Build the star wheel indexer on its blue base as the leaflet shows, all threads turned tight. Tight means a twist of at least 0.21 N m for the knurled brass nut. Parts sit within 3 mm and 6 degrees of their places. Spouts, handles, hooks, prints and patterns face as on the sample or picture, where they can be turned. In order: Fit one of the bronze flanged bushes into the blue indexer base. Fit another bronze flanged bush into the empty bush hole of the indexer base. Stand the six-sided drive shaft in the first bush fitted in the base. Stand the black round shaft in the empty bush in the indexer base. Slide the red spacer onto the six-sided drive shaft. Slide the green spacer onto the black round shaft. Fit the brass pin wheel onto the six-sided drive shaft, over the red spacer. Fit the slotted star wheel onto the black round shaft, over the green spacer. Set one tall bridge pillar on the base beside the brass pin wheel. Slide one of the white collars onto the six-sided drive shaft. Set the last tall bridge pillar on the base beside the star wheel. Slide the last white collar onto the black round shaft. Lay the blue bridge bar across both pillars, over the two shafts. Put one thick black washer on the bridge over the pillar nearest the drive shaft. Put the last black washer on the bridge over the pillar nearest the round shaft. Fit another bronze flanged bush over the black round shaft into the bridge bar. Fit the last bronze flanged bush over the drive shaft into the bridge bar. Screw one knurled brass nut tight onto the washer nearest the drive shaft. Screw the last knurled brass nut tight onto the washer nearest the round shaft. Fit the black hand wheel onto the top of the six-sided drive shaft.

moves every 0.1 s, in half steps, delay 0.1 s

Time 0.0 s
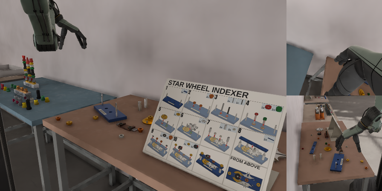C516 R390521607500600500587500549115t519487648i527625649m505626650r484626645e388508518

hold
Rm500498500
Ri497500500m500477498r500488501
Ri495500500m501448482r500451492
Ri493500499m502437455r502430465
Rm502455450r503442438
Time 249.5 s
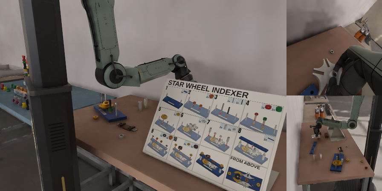C516 R567594504500600500584500446009t523535629i524571632m508555576r487551567e467540469

B473500500
B464500501
B463500501
B470500501
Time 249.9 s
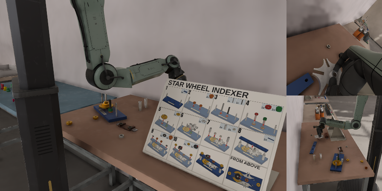C516 R556594498500600500584500446009t523535629i524571632m508555576r487551567e459540464

B484500500
hold
hold
hold
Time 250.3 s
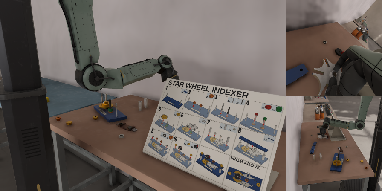C516 R551594495500600501584500446009t523535629i524571632m508555576r487551567e451540460

R497498498
hold
Rt498504497i502487493
hold
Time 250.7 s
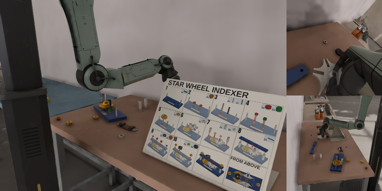C516 R551594495500600501584500446009t523535629i524571632m508555576r487551567e452540460

hold
hold
R496492502500496500500
R496488507500490500500
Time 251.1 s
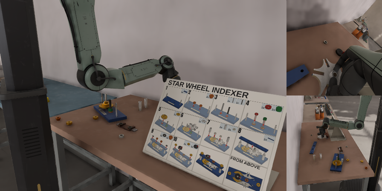C516 R551594495500600500584500446009t522535629i524571632m508555576r487551567e451540460

R495486516500484500500
R493486524500478500500
R490486534500470500500
R485484538500466500500
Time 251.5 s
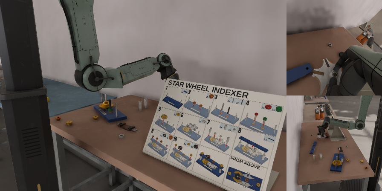C516 R550591499500600500591500459009t522535629i524571632m508555576r487551567e450540459

R481484540500464500500
R478486541502462501500
R478488541502462501500
R476488539503464499500
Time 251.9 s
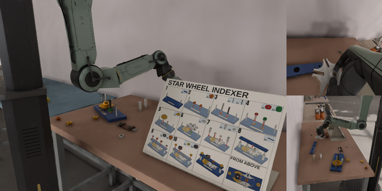C516 R546588508500600500599500486009t522535629i524571632m508555576r487551567e447540457

R474488540503464499500
R471490536500464500500
R471490536500464500500
R470490535502462501500
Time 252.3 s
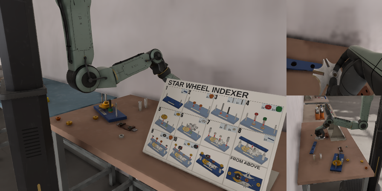C516 R540586517500600500599500514009t522535629i524571632m508555576r487551567e444540455

R468490534502462501500
R466490533502464501500
R466490533502464501500
R466490530500464500500
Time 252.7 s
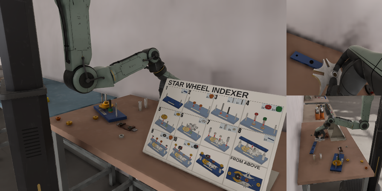C516 R533584525500600500591500541009t522535629i524571632m508555576r487551567e442540453

R464492529500464500500
R462492528502462501500
R461492527502462501500
R462492525501464503500
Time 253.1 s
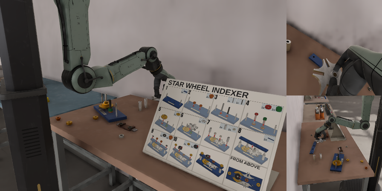C516 R525582531501600500575500566009t522535629i524571632m508555576r487551567e441540452

R460492524501464503500
R460492524502464501500
R458492523500464500500
R458492520500464500500i503487492
